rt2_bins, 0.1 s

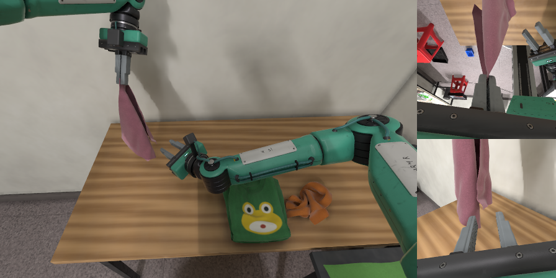R 563 101 956, 71 66 -25, 71 -68 19, 30. L 633 203 1156, -57 15 -81, -26 -97 0, 2. Base. Head -3 46. Camera 137 -4 1432, 69 -4 -72, -5 -100 0

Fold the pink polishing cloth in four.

0 133 133 127 123 123 131 186 128 128 128 128 128 128 249 128 128 128 128 128
